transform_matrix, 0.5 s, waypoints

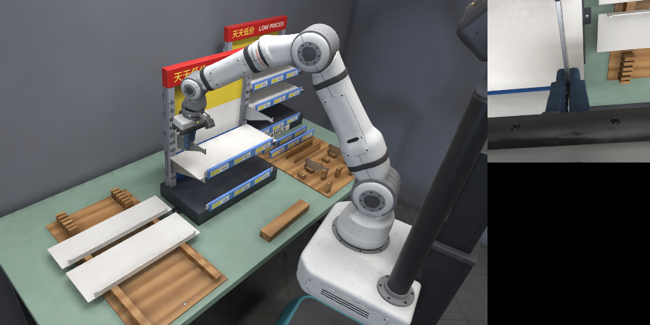R 650 55 263, 15 -3 -99, 21 98 0, 2. Base. Camera -20 883 937, 40 -72 -57, -84 -53 8
matrix: -0.965 0.212 0.155 0.650 0.210 0.977 -0.032 0.055 -0.158 0.001 -0.987 0.263; gripper: 0.002
base: 0.000 0.000 0.000

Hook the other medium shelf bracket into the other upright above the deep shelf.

matrix: -0.964 0.213 0.161 0.660 0.210 0.977 -0.030 0.063 -0.163 0.005 -0.987 0.262; gripper: 0.000
